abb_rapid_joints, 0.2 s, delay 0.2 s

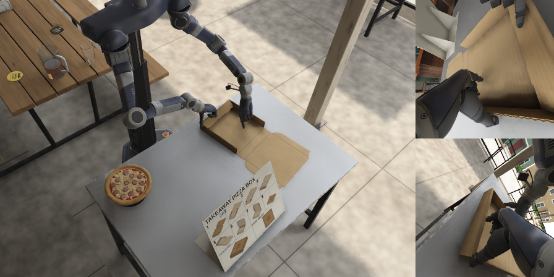R joints 25 52 -104 88 43 -38 -12, 421 67 898, 28 -1 -96, 11 99 2, 70, tips 16 -13 123, 16 98 126, 6 44 74, -10 40 67, -22 39 60. L joints 52 46 -81 68 62 -51 -62, 556 234 871, 21 23 -95, -42 90 13, 66, tips 16 7 123, 16 -105 124, 6 -44 74, -10 -40 66, -21 -39 60. Torso joints 710. Base. Camera 1205 -976 2389, -37 49 -79, 77 64 4
T_ROB_R: MoveAbsJ [25.4,52.0,-104.0,88.2,42.6,-37.7,-12.4], vmax, fine, tool0;
T_ROB_R: g_MoveTo 69.6;
T_ROB_R: Set_thumb [16.1,-13.4,122.6];
T_ROB_R: Set_index [15.7,98.3,126.0];
T_ROB_R: Set_middle [5.8,44.0,74.5];
T_ROB_R: Set_ring [-10.4,40.4,67.0];
T_ROB_R: Set_little [-21.6,39.1,60.0];
T_ROB_L: MoveAbsJ [52.0,45.8,-80.9,68.1,62.4,-51.3,-62.3], vmax, fine, tool0;
T_ROB_L: g_MoveTo 65.9;
T_ROB_L: Set_thumb [16.0,6.7,123.0];
T_ROB_L: Set_index [15.5,-104.8,124.0];
T_ROB_L: Set_middle [6.3,-43.5,74.1];
T_ROB_L: Set_ring [-9.6,-39.9,66.0];
T_ROB_L: Set_little [-21.2,-39.0,59.8];
Set_torso [709.8];
Set_base [0.0,0.0,0.0];

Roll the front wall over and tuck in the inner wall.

T_ROB_R: MoveAbsJ [24.2,52.2,-104.4,87.0,43.9,-37.1,-13.5], vmax, fine, tool0;
T_ROB_R: g_MoveTo 54.8;
T_ROB_R: Set_thumb [11.9,11.3,127.9];
T_ROB_R: Set_index [21.0,98.0,126.6];
T_ROB_R: Set_middle [5.8,44.0,74.4];
T_ROB_R: Set_ring [-10.5,40.5,67.4];
T_ROB_R: Set_little [-21.3,39.1,60.0];
T_ROB_L: MoveAbsJ [50.7,46.1,-81.3,66.8,62.2,-52.0,-62.2], vmax, fine, tool0;
T_ROB_L: g_MoveTo 68.7;
T_ROB_L: Set_thumb [15.9,7.7,123.0];
T_ROB_L: Set_index [22.5,-109.8,123.0];
T_ROB_L: Set_middle [6.3,-43.5,74.2];
T_ROB_L: Set_ring [-9.7,-39.7,66.3];
T_ROB_L: Set_little [-21.0,-39.1,59.9];
Set_torso [708.8];
